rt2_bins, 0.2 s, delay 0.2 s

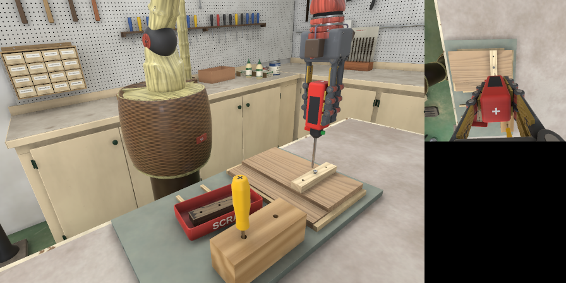R 667 -98 242, 2 -3 -100, 96 -28 3, 41. Base. Camera 821 -686 435, -58 71 -41, 79 61 -7

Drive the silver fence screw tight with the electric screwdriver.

0 128 129 125 128 128 128 194 128 128 128
